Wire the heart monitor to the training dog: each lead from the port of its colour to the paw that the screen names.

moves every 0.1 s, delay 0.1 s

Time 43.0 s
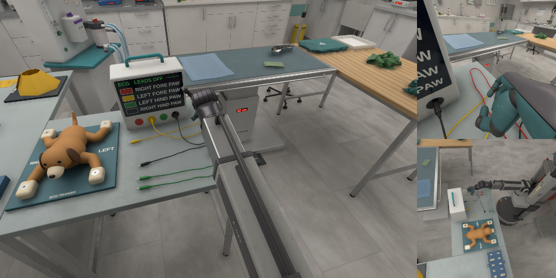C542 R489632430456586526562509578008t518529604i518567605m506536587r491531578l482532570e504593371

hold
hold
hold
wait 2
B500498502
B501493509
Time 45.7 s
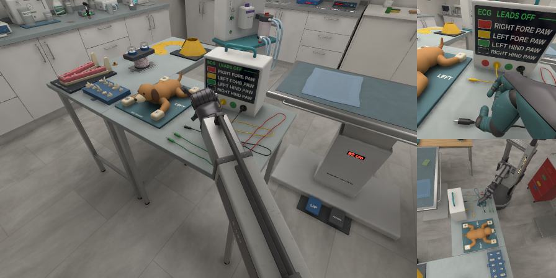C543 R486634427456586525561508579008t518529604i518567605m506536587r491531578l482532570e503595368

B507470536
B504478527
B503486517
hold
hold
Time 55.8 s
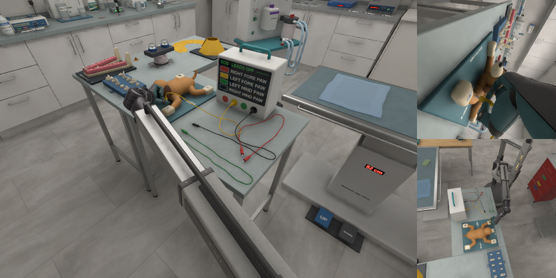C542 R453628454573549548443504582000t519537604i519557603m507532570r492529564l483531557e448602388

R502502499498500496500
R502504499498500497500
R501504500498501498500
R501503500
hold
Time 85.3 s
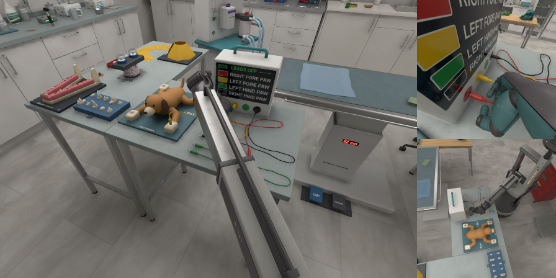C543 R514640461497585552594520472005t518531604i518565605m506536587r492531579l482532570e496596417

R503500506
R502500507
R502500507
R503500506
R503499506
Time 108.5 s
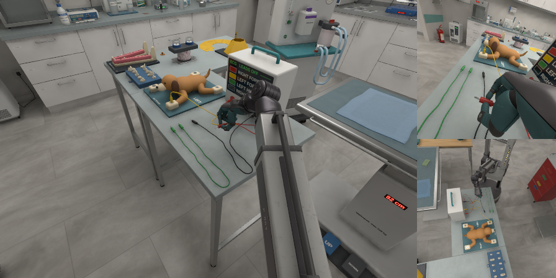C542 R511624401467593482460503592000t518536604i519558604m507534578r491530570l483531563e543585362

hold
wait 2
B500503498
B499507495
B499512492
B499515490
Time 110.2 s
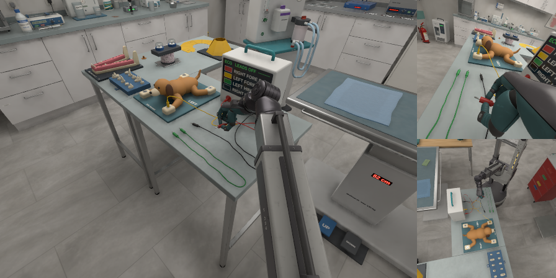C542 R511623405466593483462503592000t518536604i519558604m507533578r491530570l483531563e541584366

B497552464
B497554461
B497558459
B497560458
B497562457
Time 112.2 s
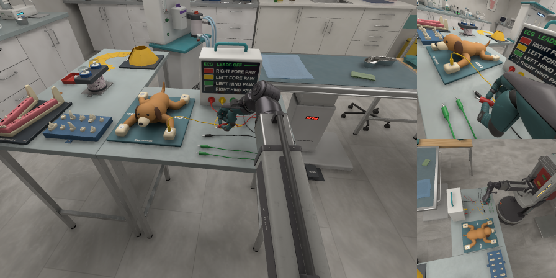C543 R510630403466593483461503592000t518536604i519558604m507533578r491530570l483531563e542591364

B497570451
B497569452
B497567453
B497565454
B497563455
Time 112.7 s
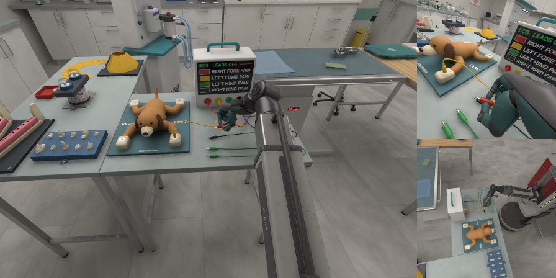C542 R513626404466593483462503593000t518536604i519558604m507533578r491530570l483531563e544587365

B497561457
B497560458
B497557460
B497554461
B497552463
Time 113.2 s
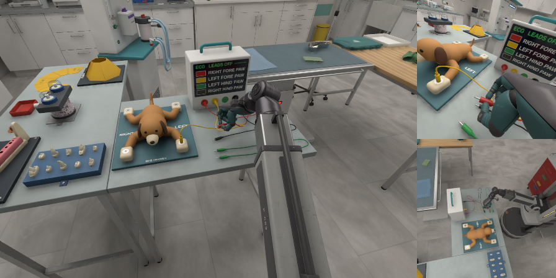C542 R513621406466593483464503593000t518536604i519558604m507533578r491530570l483531563e543582366

B497549466
B498546468
B498543470
B498539472
B497536474
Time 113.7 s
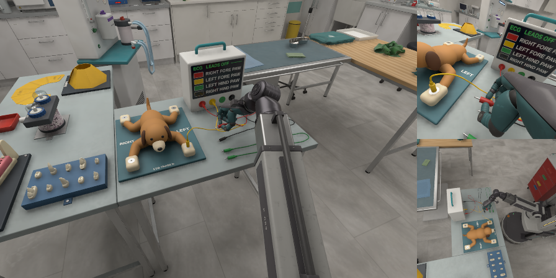C542 R509625404466593483462503593000t518536604i519558604m507533578r491530570l483531563e540586364

B497533477
B498530480
B499526482
B499522484
B498518487
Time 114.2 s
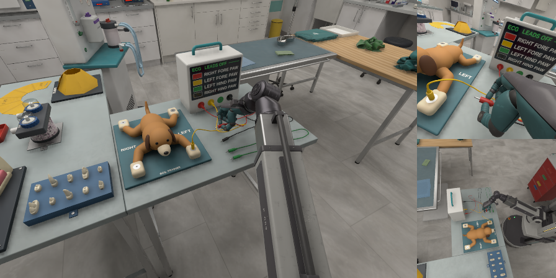C543 R514627404466593483462503593000t518536604i519558604m507533578r491530570l483531563e544588364

B498514490
B499510492
B500507495
hold
hold
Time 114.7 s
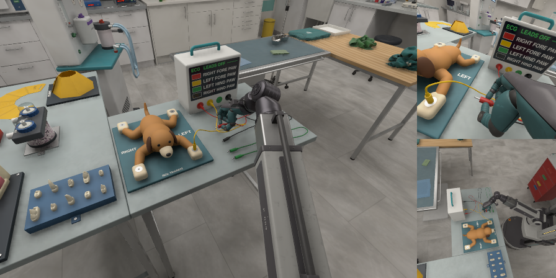C542 R516622404467593482461504592000t518536604i519558604m507533578r491530570l483531563e547583365

hold
hold
hold
R496491500501500498500
R491481500503499495500
R484473500504499492500
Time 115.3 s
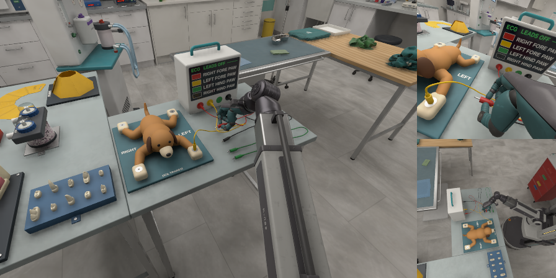C542 R515619404469593483460503592000t518536604i519558604m507533578r491530570l483531563e545579364

R479468499505499490500
R473469497507498489500
R468474495508498488500t500503497
R465481494508498487500m500500499r500500498l501500500
R465487493507499486500t500504497i501495498m500500497r500500497l501500499
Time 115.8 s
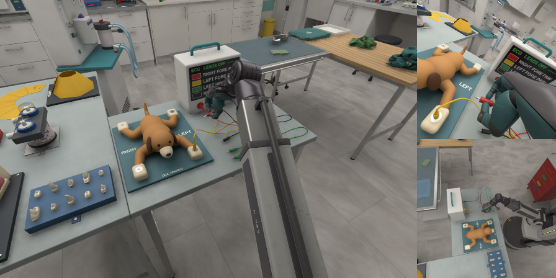C542 R504606403486599493459501591000t518536604i519558604m507533578r491530570l483531563e530566360

R466491492507499486500m500499496r500500496l501500498
R466493491508498487500t499504497i501494497m500499496r500499496l501500497
R467495489508498487500m500499496r500500496
R469496488508498487500m500500496r500500496l501500498
R470496487507498487500t500504498m500500498
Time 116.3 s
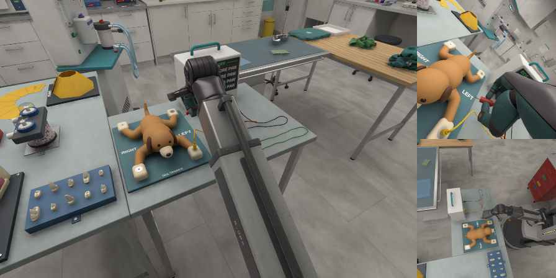C542 R485601398514599508456499590000t518536604i519558604m507532573r492529567l483530559e501562349

R471497486507498487500m500500499r500500497
R471498484508498487500m500500499
R472498483508498487500l501500500
R473499482507498487500
R474501481507498487500
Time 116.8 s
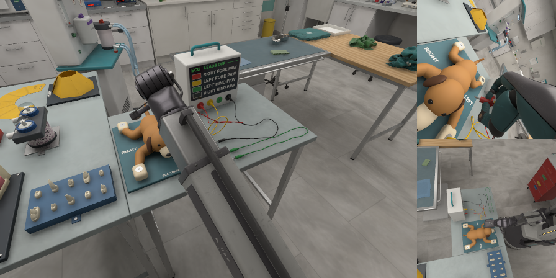C543 R468607388535591521453497588000t518536604i519558604m507533571r492529565l483530557e480571337

R474502479507498486500
R476502480507499487500
R485502488504499492500
hold
R501500501i501495497
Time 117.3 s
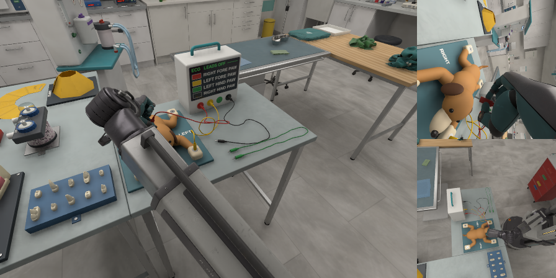C543 R456607378553578533449498586000t518536604i519558604m507533570r492529565l483530557e463576325

Rt500502498i501496498m500500502r499500499l501501502
Rm500500504r499500502l501501504
Rm500501505r499500503l500501505
Rm500501505r500501503
R500500500
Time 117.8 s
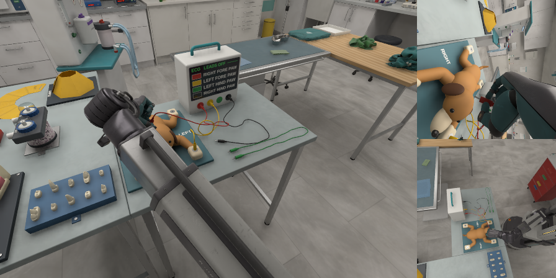C543 R456607378553578533449498586000t518536604i519558604m507533574r492529567l483531559e463576325

R496502495502500497500m500500503r500500501l501500503
R492504490503500495500
R489504488504500493500
R488505486504500493500
R485509480505499490500
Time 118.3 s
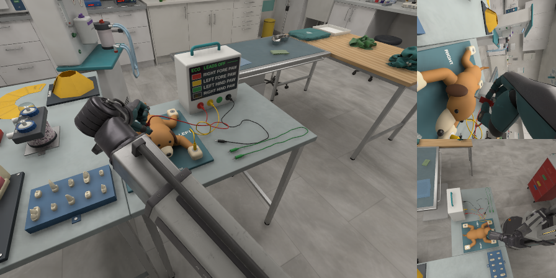C543 R453608375558573536449498586000t518536604i519558604m507533578r492530570l483531563e459578320

R483515474506498488500
R483524473507498487500i501495497m500500499r500500498l501500500
R486532477507499487500t500503498m500500498r500500497
R492535486506499489500i501494496m500500497l501500498
R496533493504499492500t500504498m500499496r500499496l501500498
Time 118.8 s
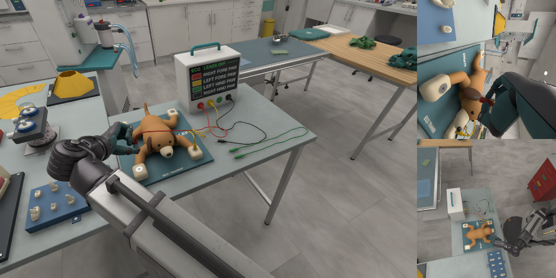C543 R445617363571554545447499585000t518536604i519558604m507533577r492530570l483531562e447593306

R499527497502499496500m500499496r500499496l501500497
R500520499m500499496r500500496
R500511500500500500500m500500497r500500496l500500498
Rt500502499i501496498m500500499
Rm500501502r499501500l500500502
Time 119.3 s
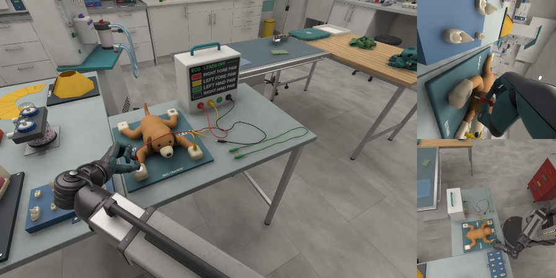C543 R443630360574546549446499584000t518536604i519558604m507532571r492529565l483531558e445607303

Rm500501504r499501502l501500504
Rm500501505r499501503l501500505
Rr500500502
R501501500499500500500t500503498
R501502500498500499500i500495497m500500499r500500498l501501501
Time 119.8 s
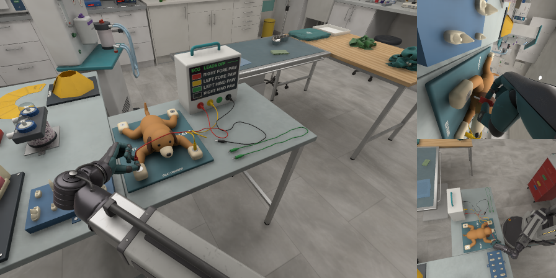C543 R443630360574547548446499584000t518536604i520558604m507533576r492530569l483530561e445607303

R501503500498500498500r500500497l501501499
R501504500497500498500m500499498
R501504500r500500497
R501503501498500499500
R501503501
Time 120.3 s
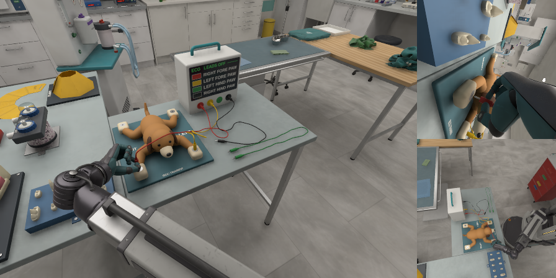C543 R443632360575546547446504584000t518536604i519558604m507533575r492530567l483531560e445607303

R501503501
hold
R501502501
hold
R500502501
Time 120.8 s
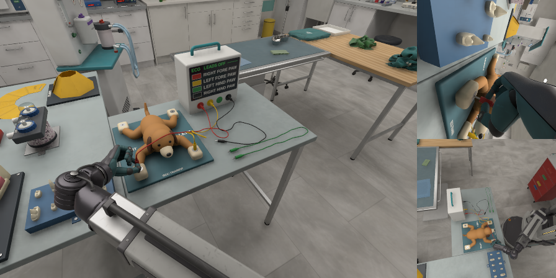C543 R444633360576546546446505584000t518536604i519558604m507533574r492530567l483531560e445608304

R500502501
R501502501
R501499501t501504497m500500498r499500497l501500499
R501499501i501495497m500500497r499500496
hold
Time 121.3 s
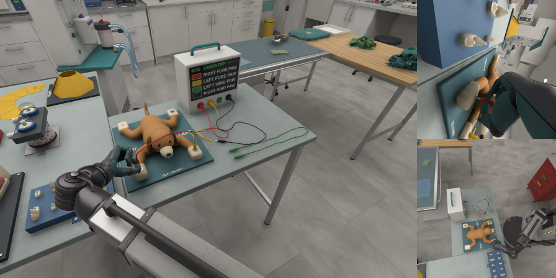C543 R443633360575547546446505584000t518536604i519558604m507533574r492530567l483531559e444608304

Rm500500498l500500499
hold
hold
R501499501t500503498i501496498r500500499l501500501
R501497501m500500501l501500502
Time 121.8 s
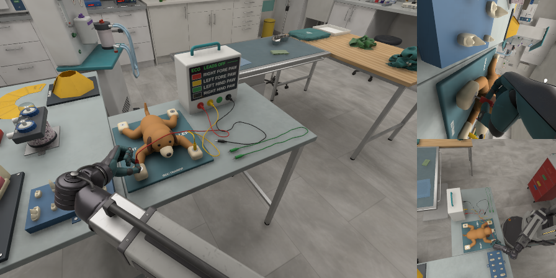C543 R443633360575546546446505584000t518536604i519558604m507533571r492529564l482531557e444608304

R501496501m500500502
R501496500r499500500
hold
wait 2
R501500502
R501501504501500500500
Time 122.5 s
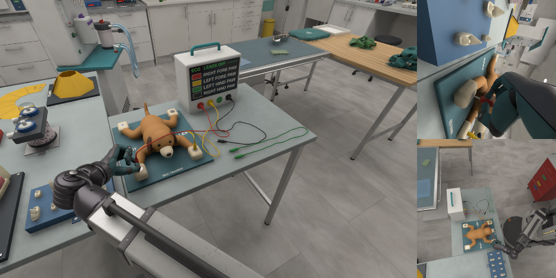C543 R443632360576546546446505584000t518536604i519558604m507533573r491529566l482531558e444607303

R501502504
R501502503
R501502501
R501502501
R501502501
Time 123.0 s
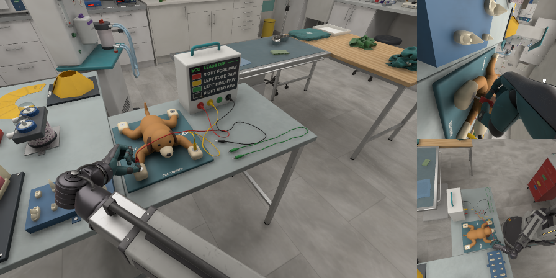C543 R443633360576546547446504584000t518536604i519558604m507533573r491529566l482531558e444608304

R501502501
hold
R501501501
R501502501
R501502501
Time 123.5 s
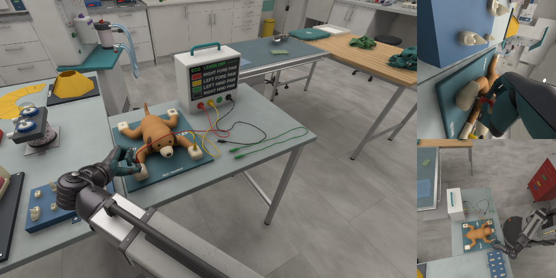C543 R444634361576546547446504584000t518536604i519558604m507533573r491529566l482531558e445609304

R501502501
R501502501t501503498m500500501l501500502
R501502501t502504498i501494497m499500500r500500499l501500501
R501499501t502505497i501493496m500500498r500500498l501500500
Rl501500499
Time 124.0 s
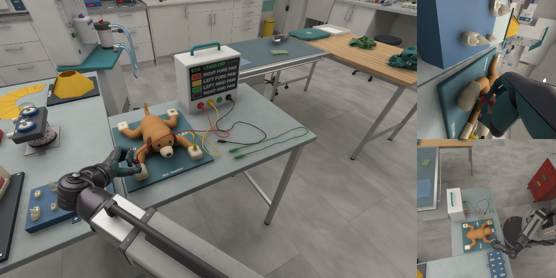C543 R444634361576546547446504584000t518536604i519558604m507533573r491529566l482531559e445610304

Rm500500498r500500497
hold
hold
R500500501
Rt501508495i502492495r500500499
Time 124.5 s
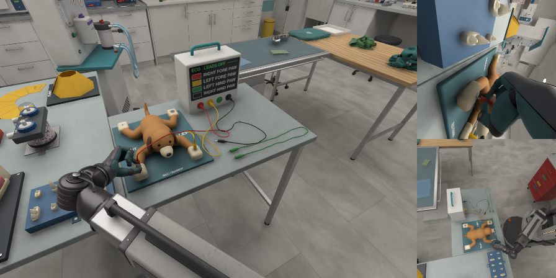C543 R444634361576546547446504584000t519536604i519558604m507533571r492529564l482531557e445609304

Rt501512493i502489493
Ri502488493
R501501501t501514491i501487491m500500499
Rt502517489i500485490
Rt503520486i502484488l501500500
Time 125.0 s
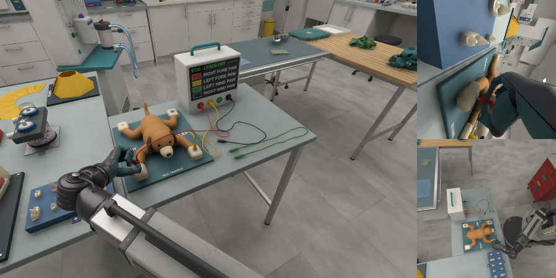C543 R444634361576546547446504584000t518536605i521556603m507533570r492529564l482531557e445609304

R501502501
Rt503515489i502488492m500500499r500500498l501500499
R500503501t504517488i503487491
R500504501t504520486i503485489l501500500
R501506501t504522483i504483487
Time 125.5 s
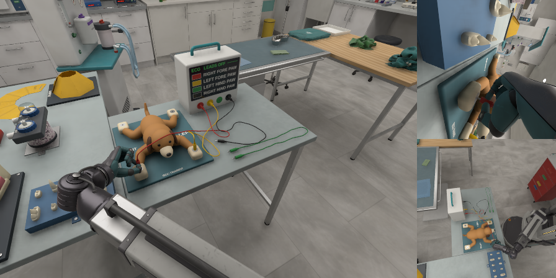C543 R443635361576546547446504584000t518537605i520556603m507533570r492529563l483531556e444610304

R501508501t505524481i505481485
R500511502t505526478i505479482
R500513502
R501512502t504525480i505479481
hold
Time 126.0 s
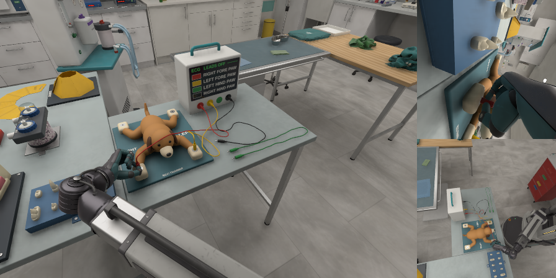C543 R443637360575546547446504584000t516537605i519556603m507532569r492529563l483531556e444612304

R501507503
R502501503
R502498504
hold
R502499503
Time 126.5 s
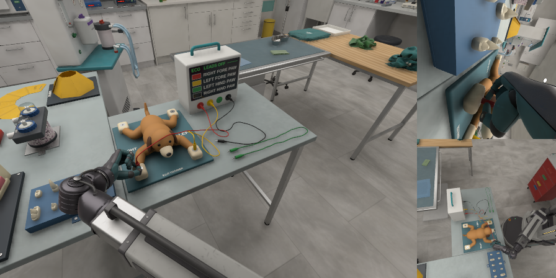C543 R443637360575546547446504584000t516537605i520556603m507532569r492529563l483531556e444612304

hold
hold
R501500501
hold
hold
hold
R501500501
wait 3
Rt504520485i504482486
Rt501507496i501493496r499500500
Rt500499500i500501500r500500499l500500499
Rr501500500l501500500
Rt500499500i500501500r501500500l501500500
Rt500499499i500501500r499500500l500500501
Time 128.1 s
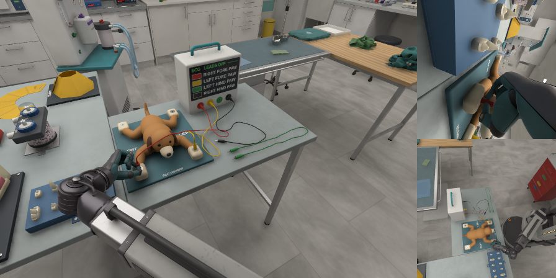C543 R443637360576546547446504584000t516535605i519558603m507532569r493529563l483531556e444612303

Rt501497500i500503501r499500500
Rt501493499i499508502m500500505r499500503l500500505
Rt501490499i498511502m500501511r499501507l500500505
Rt501495499i498507501m500502512r499500505l500501510
Rt501500500i499502500m499503510r499502509l500501506
Rm499503507l500501503
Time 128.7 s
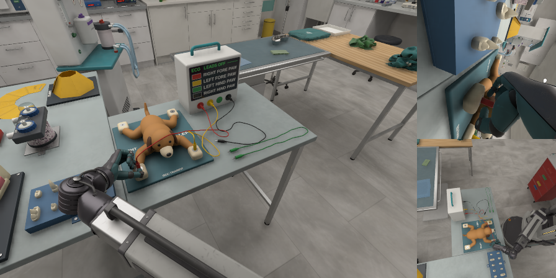C543 R443637360576546547446504584009t517527604i517568605m507534581r492529571l482531564e444612303

R500499501m500501503r500502506l501500505
R498498500i500499500m500501503l500501506
R495497498m500501502
R491495496r500500501l500501502
R489493494l500501501
